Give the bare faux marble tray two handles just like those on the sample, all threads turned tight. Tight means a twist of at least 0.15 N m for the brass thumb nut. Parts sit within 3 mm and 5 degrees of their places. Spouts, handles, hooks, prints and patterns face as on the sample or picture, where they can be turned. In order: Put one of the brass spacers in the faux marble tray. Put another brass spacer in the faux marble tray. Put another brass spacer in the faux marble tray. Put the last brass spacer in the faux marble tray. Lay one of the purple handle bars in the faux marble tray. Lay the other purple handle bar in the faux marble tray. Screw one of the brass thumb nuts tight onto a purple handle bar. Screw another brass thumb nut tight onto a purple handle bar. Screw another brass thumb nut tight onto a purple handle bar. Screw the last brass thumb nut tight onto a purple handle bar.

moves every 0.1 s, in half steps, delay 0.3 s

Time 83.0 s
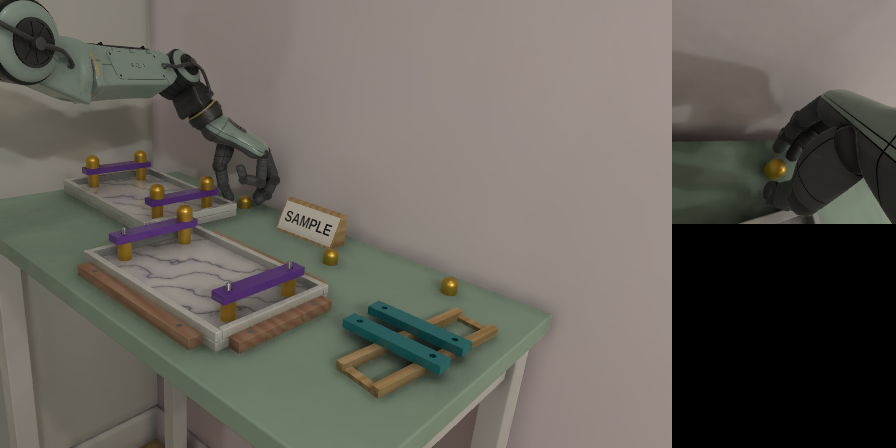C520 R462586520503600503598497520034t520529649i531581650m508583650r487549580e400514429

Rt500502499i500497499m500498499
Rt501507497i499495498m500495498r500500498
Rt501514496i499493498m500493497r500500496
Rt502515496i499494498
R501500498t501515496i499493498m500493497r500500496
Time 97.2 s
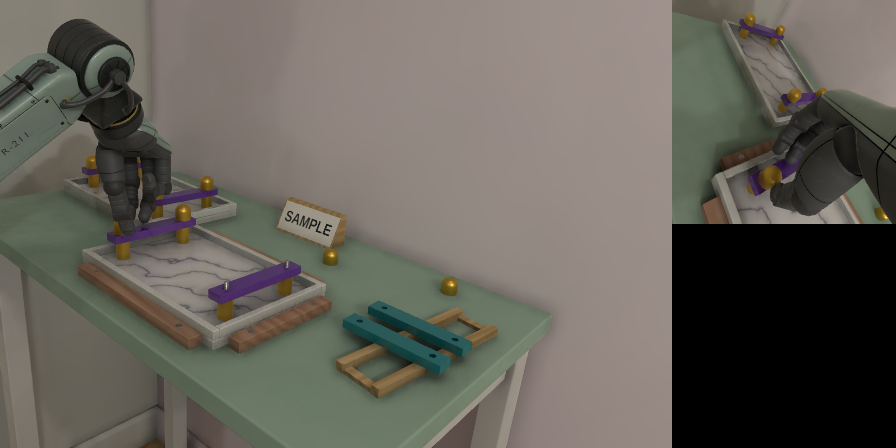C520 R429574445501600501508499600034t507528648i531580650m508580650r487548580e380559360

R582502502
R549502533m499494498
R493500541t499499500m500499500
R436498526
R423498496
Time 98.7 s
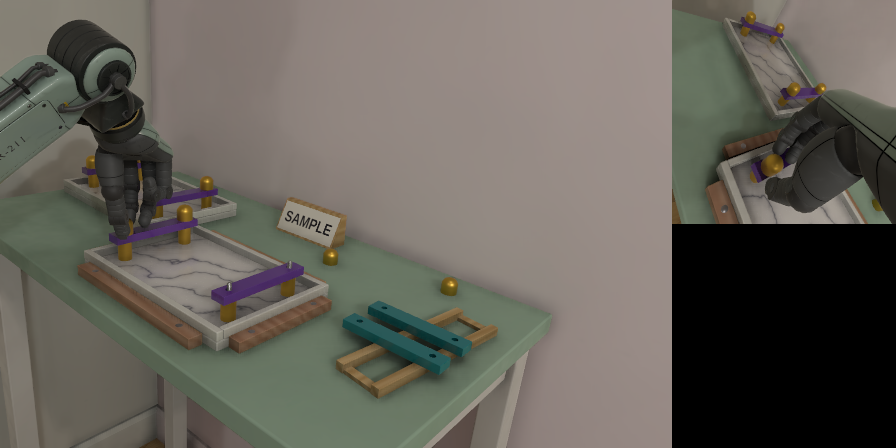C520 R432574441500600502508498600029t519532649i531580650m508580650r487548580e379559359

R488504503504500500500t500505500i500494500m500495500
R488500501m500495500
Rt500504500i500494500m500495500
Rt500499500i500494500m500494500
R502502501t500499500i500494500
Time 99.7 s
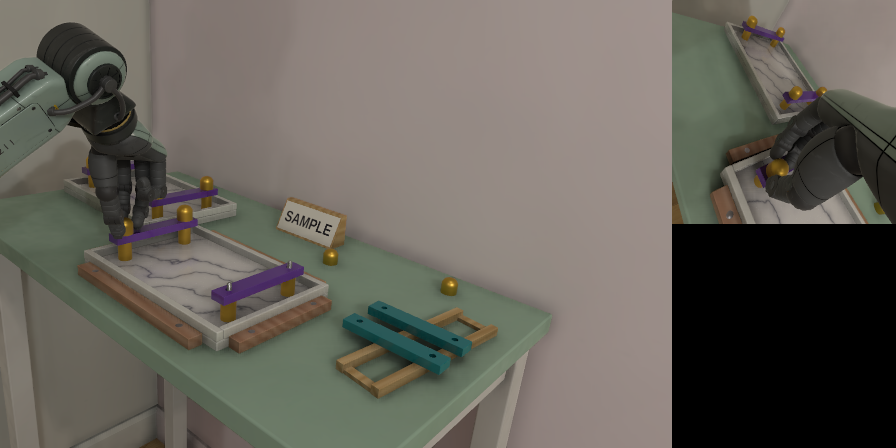C520 R430574442500600504508496600019t519534649i531573650m508571651r487548580e377559357

R500500500500532500500t503530489i498484495m499488494r500500497
R500500500500538500500t504529489i498485495r500500497
R502500501501538498500m499487494r500500497
R502502501501538498500t507528490i497487495r500501497
R500500500500536500500t509531488i496485494m499485493r500501497
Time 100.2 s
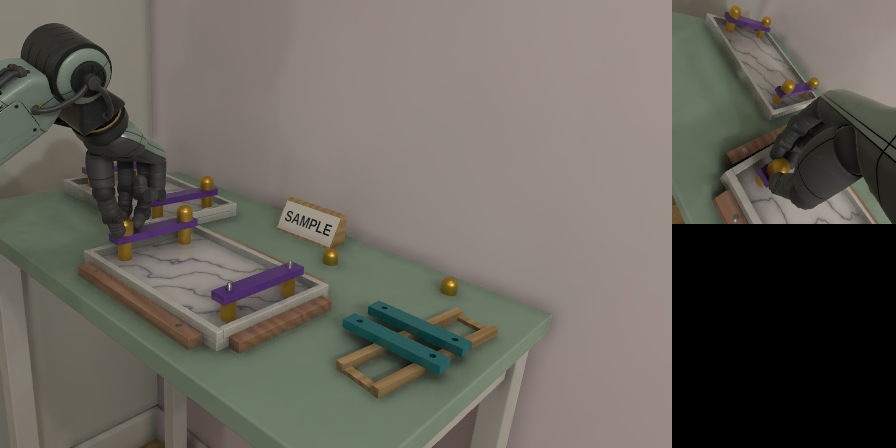C520 R430574441501600504523496597014t517538648i532571650m508572649r487548574e375560355

R501500498500524500500t511535485i496484493m499483491r500501497
Rt512538483i496482492m499481490r500501497
R503500499t513538483r500501498
Rr500502498
R502498501500502500500
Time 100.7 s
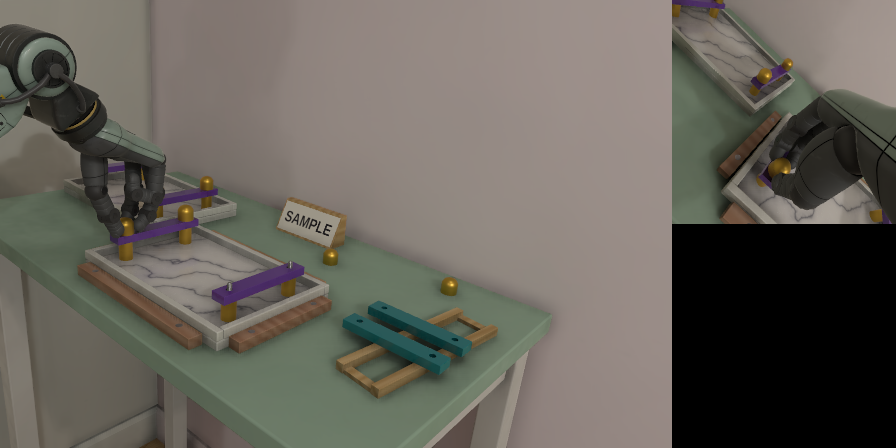C520 R430575441502600504550496587012t514539648i532570649m507572649r487549570e371560352

R500498500498516499500
R500500500498532499500
R500500500500538500500t514537483i494481492
R501498498500538500500
R501498498500540500500t516537483m500481491
R500498500500538500500
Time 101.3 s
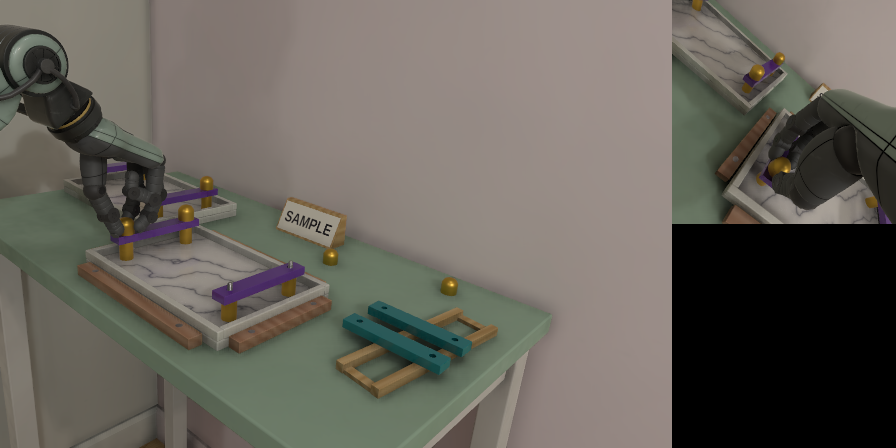C520 R430575442503600503560496580011t514540647i533569649m507572649r487552567e370560351

R501498498500524500500
Rt517537483m499480490
hold
Rt518538483
R500498500500504500500
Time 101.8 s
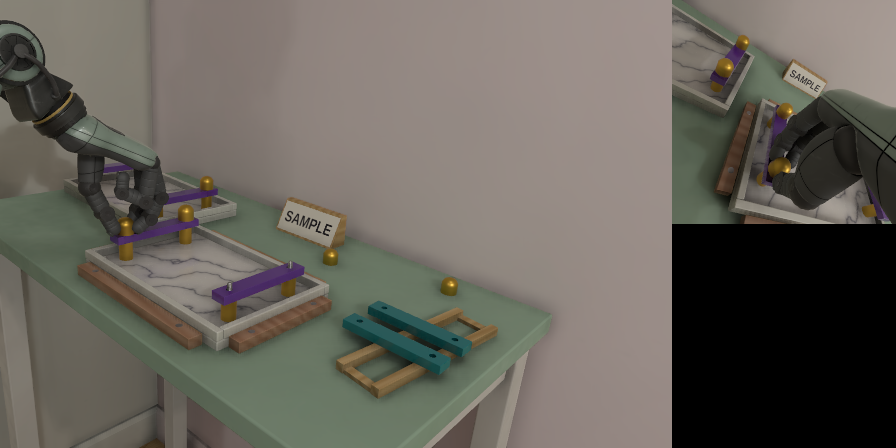C520 R430575442503600503582496557012t513540647i532570649m508572650r487552567e371560352

R500500500500518500500t519538482i495480491
R501500498499532502500
R501500498499540502500
R501500498500538500500
R501498498500524500500t521538482m498479489
hold
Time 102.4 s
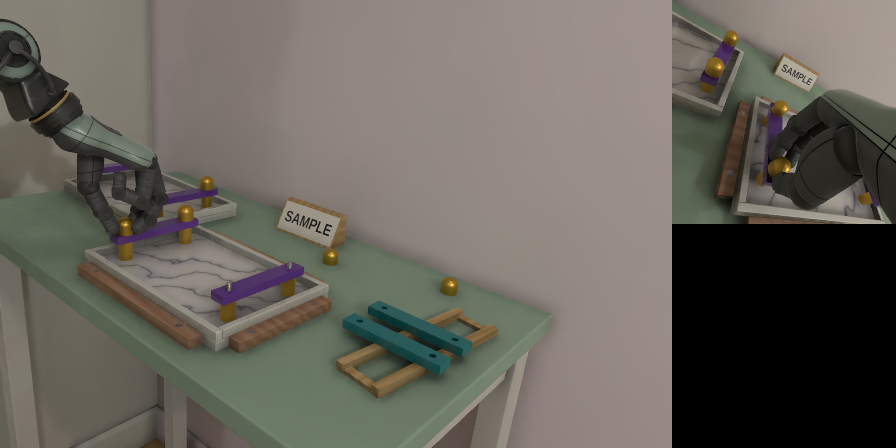C520 R430575442504600502588496547012t514540647i532570649m509573650r487552567e371560353

R503498499499504502500
Rt522539481i495480491
hold
Rt516530489i496485494m496483492
Rt506510498i498495499m498494498
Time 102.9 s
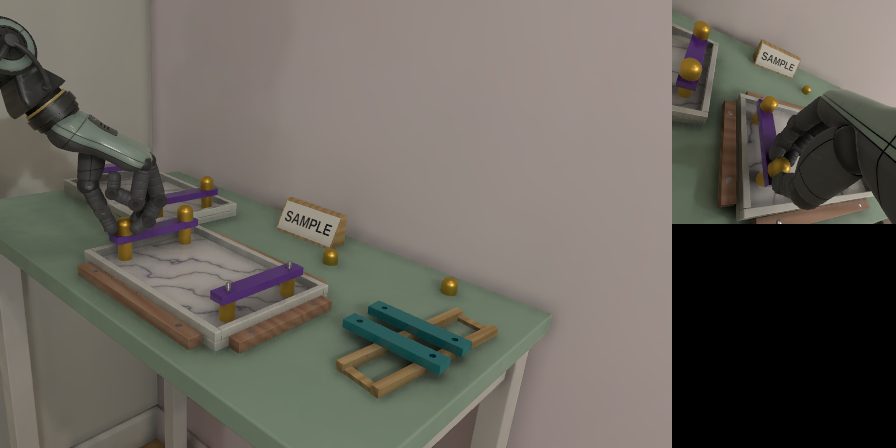C520 R430575441504600501595496531012t514540647i532570649m511573650r487552567e372560357

R501498498t500499500i499500500m501500500
Ri500501500m501501500
Rt501500500i500502500m501501500
Rt502500500
Rt502498500i499503500m501503500
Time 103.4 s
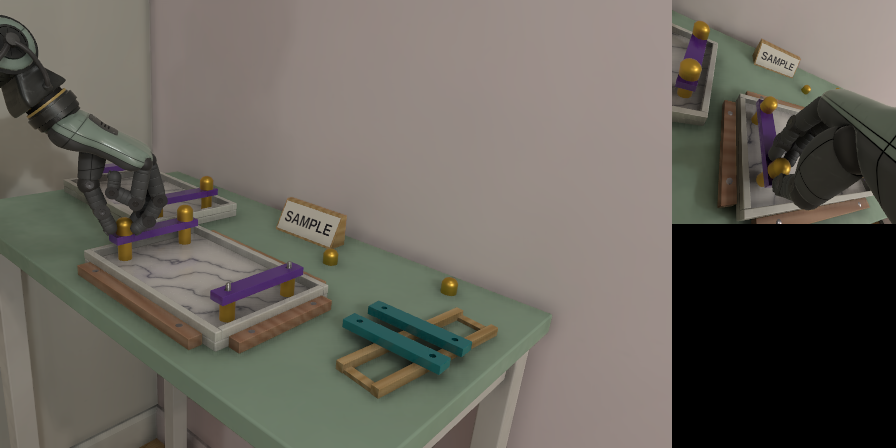C520 R430575442504600501595496531015t512538648i532570650m511574650r487552567e372560357

Rt504495500i500507500m500507500r500499503
Rt506491500i499512499m500511499r500499506
Rt505489501i499513500m498511500r500499506
Rm498507500r500499507
Rt501496500m498503500r500499506
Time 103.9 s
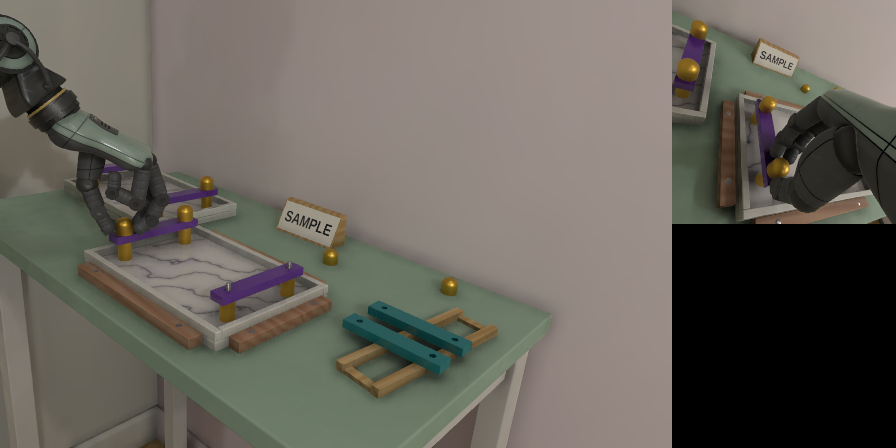C520 R430574441504600501595496530025t515534648i532576650m511579650r487551569e372560357

Rt500499500r500498505
Rm499500500r500499503
Rr500499502
hold
R500498500
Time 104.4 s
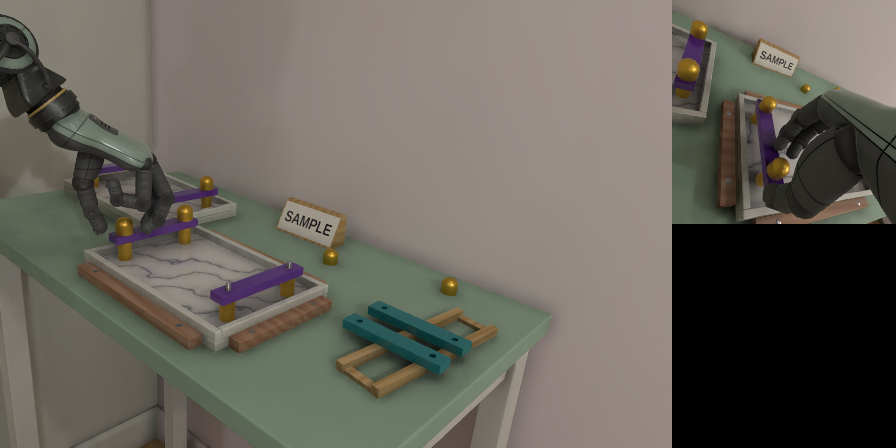C520 R430574441504600501595496530044t519524649i531587650m509588650r487549579e372560357

hold
R500494500
R500480500
R502464501
R510442502
R522428505
R552440512500494500500
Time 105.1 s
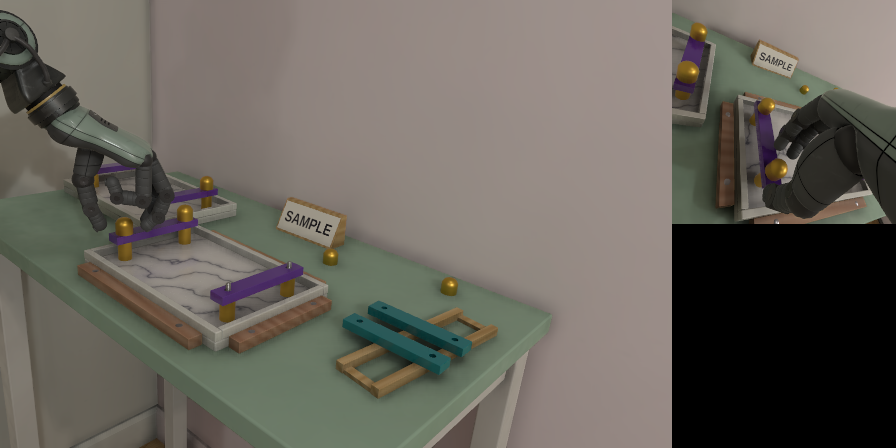C520 R430572441504600501595496530044t519524649i531587650m508588650r487548580e373559358

R577466519500486500500
R591496521500484500500
R596520521502486501500
R595530523502486501500
R593532522503486499500
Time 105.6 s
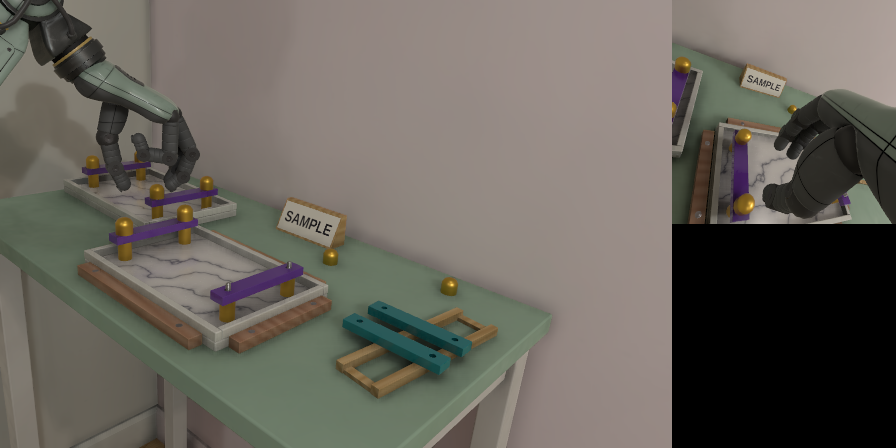C520 R440558444503600502594496535044t519524649i531587650m508588650r487548580e381557370

R593534522503488499500
R593534522503488499500
R595534523503486499500
R593534522503486499500
R592532524503486499500
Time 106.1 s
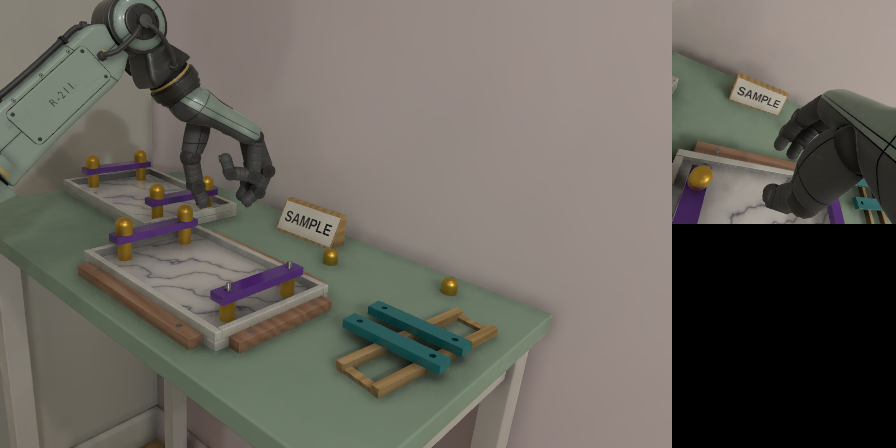C520 R466565450501600502588498547044t519524649i531587650m508588650r487548580e393554376

R590532523503486499500
R587532522503488497500
R577532519503490497500
R552532512501492498500
R525528507501494498500
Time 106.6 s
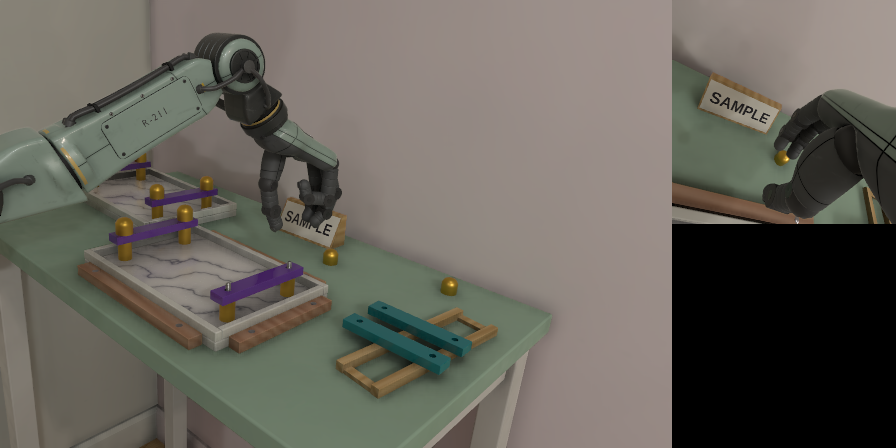C520 R492574456500600503581498559044t519524649i531587650m508588650r487548580e408547382

R507518503
hold
hold
hold
hold
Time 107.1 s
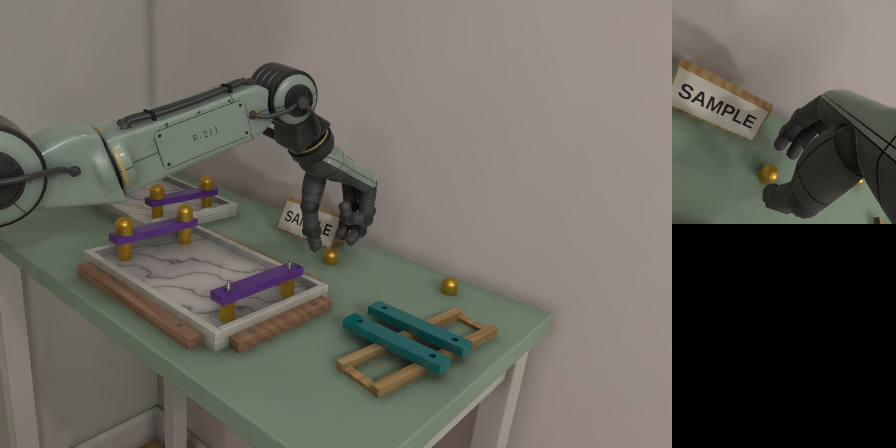C520 R505581459501600504577497564044t519524649i531587650m508588650r487548580e417542384

hold
hold
R497500501
hold
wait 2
R501514498t500504500i500497500m500497500
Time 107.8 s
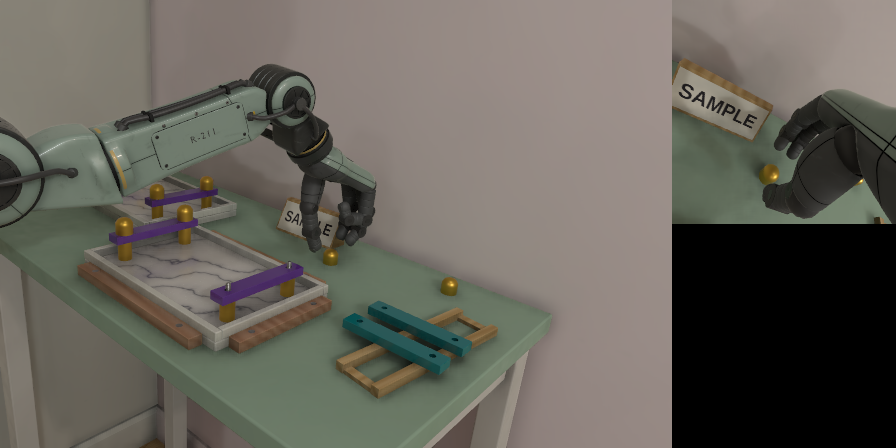C520 R505581459501600504577496564044t519524649i531587650m508588650r487548580e416542384

R501530498t500507500i500493500m500493500
R500534500t500510500i500490500m500490500
R500526500t500511500i500489500m500489500
R500512500t500507500i500493500m500493500
Rt500503499i499498499m500498499r500500499
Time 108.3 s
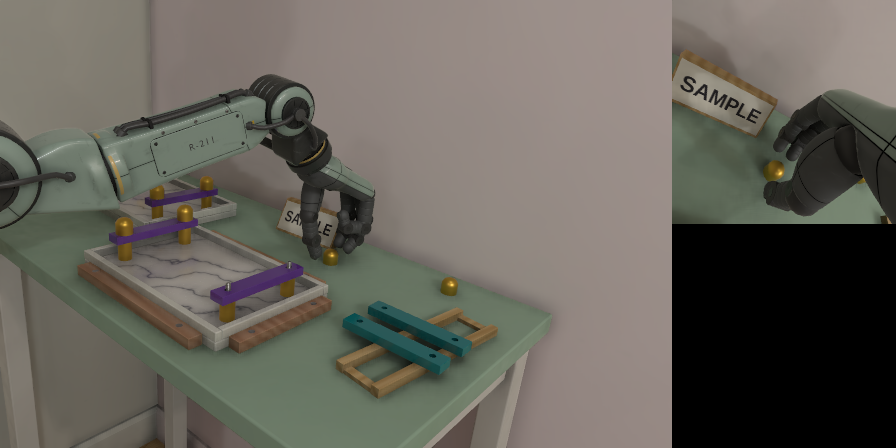C520 R505585459501600504577497564035t519529649i531583650m508583650r487548580e416542384

Rt501508498i499496499m500496499r500500497
Rt501514496i499494498m500494497r500500496
R502500501m500493498
Ri499493498r500500496
Rm499493498
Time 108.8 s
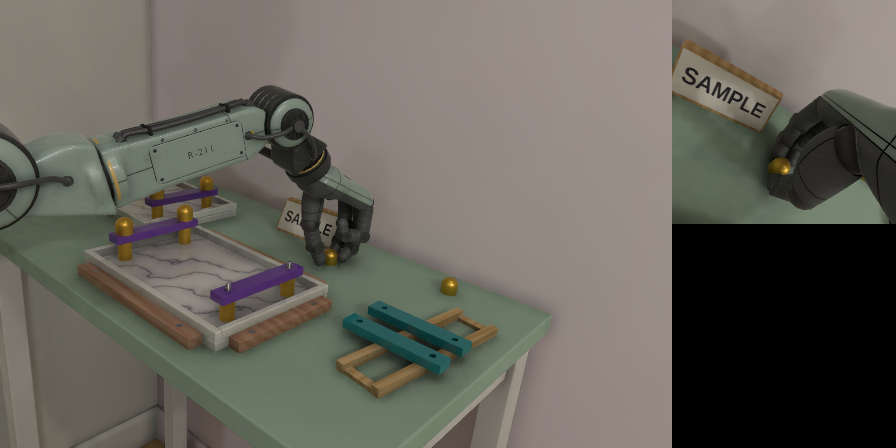C520 R505588459501600504577497564018t520538648i531575649m508575649r487548578e415543383

R500498500r500500497
R499484497t501513496r500501497
R497470492r500501497
R489458471500498500500
R480454447500494500500r500501497
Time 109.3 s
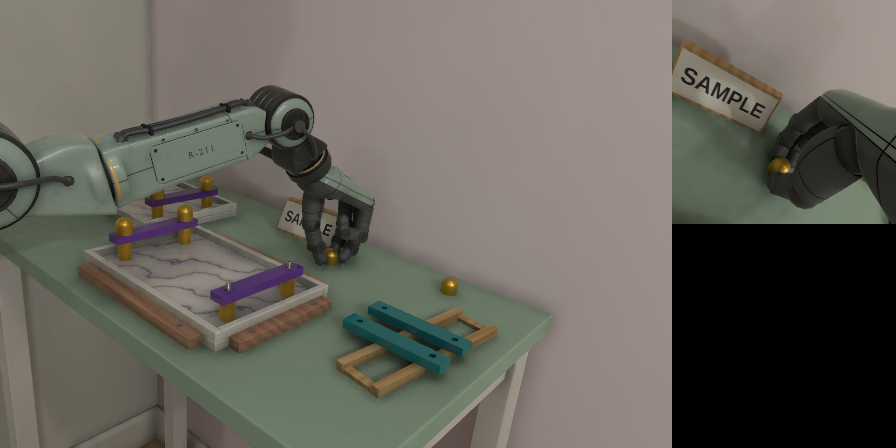C520 R505587459501600504577497564016t520539648i531574649m508573649r487548573e415543383

R473458429500494500500
R469464418499494502500
R469466414499494502500t500512496r500502499
R468468415499492502500
R470470421499492502500
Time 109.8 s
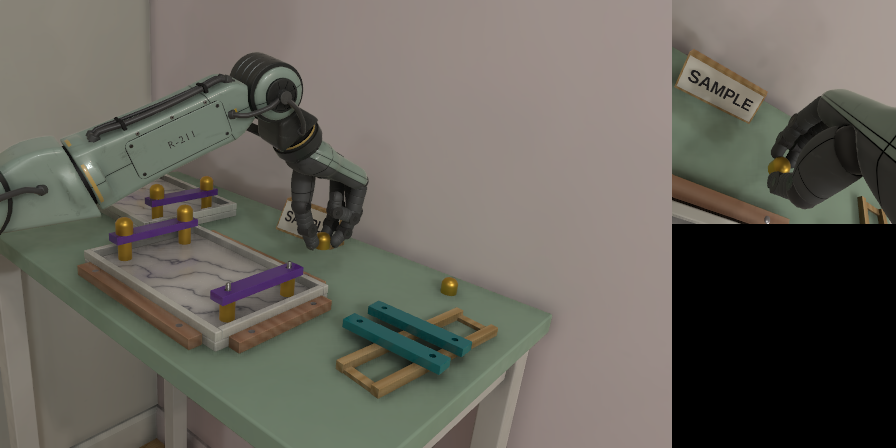C520 R500576447502600505574496567015t520539648i531574649m507574650r487550569e412547377

R473472429499494502500
R480480447
R487488466498498504500
R495494482
hold
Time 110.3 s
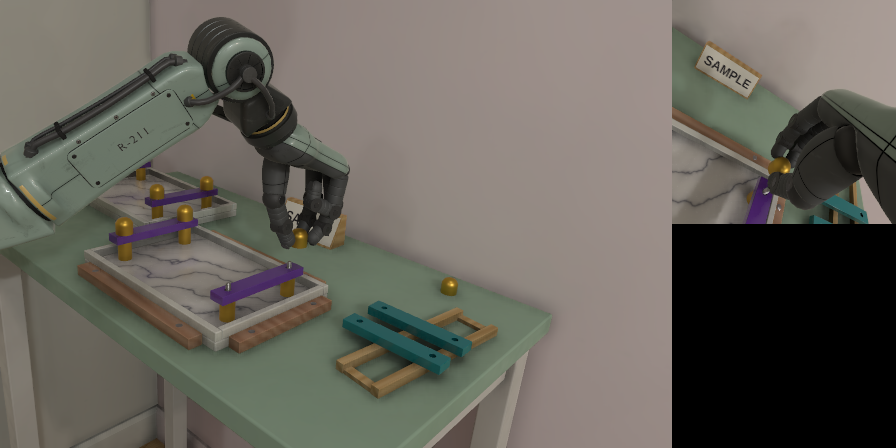C520 R492568425502600505570495571016t519539648i531574649m507574650r487552568e405552366

R500500500
hold
R498502499
R497514501499500497500
R495526502500500496500
R495526502502498496500
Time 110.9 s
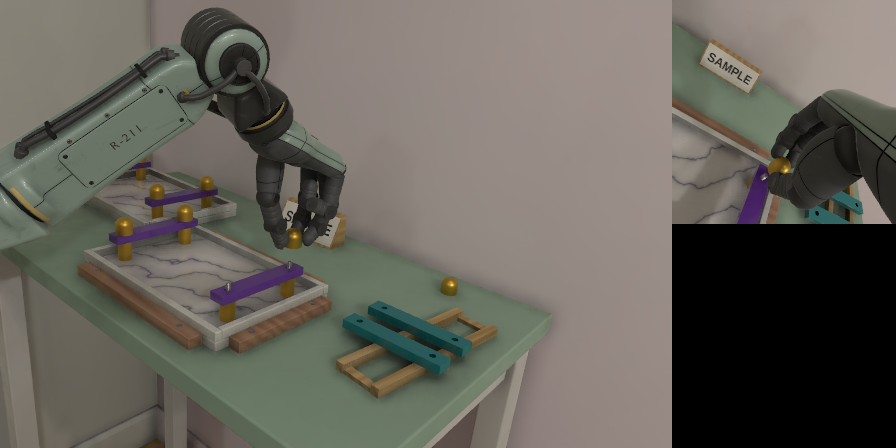C520 R491566422500600505570497571016t519539648i531574649m507574650r487552568e404553365

R497520501
R500518500
R500514500
R500508500
hold
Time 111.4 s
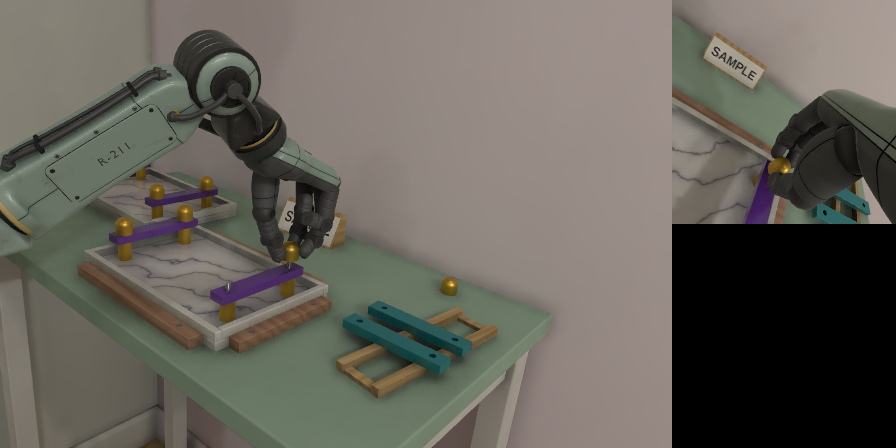C520 R490572423502600505569495572016t519539648i531574649m507574650r487552568e401554363

hold
Rt500506499i500497500m500497499
Rt501500500i500500501m500499500
R498506499t500499500i500501500m500501500
hold
R499502497495502502500t500499500i500501499m500501500
R501498492492502503500t500499500i500501500m500501500
